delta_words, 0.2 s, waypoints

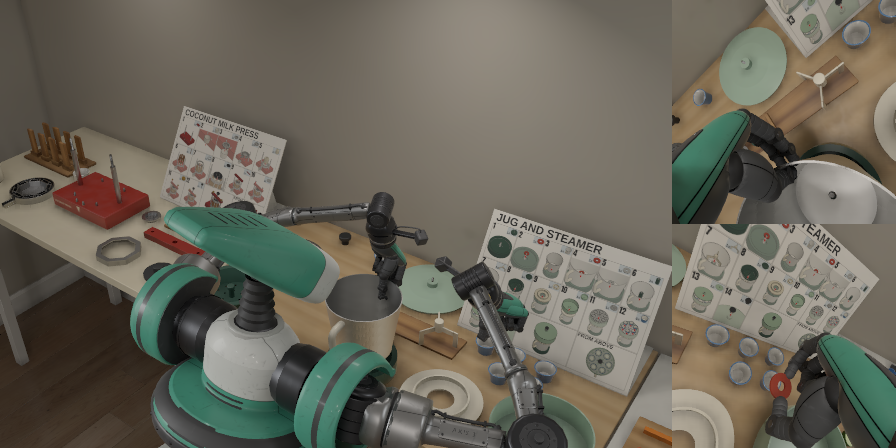R 316 1051 1210, 0 100 0, 81 0 59, 13, tips 18 27 106, 17 65 108, 7 44 67, -10 42 60, -21 40 54. L 91 1071 1378, -29 89 -36, -53 -46 -71, 0, tips 16 -39 123, 26 -50 124, 7 -53 126, -10 -43 56, -22 -42 51. Base. Camera 1234, -1 54 84, 100 2 0

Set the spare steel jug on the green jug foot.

R left 1 close 2t500501499i500498499m500500500r500500500l500500500 L left 1 down 4 tipnear 1 tipleft 1 open 1t504461477i493516491m496526481r500501500l500500500 B500500500
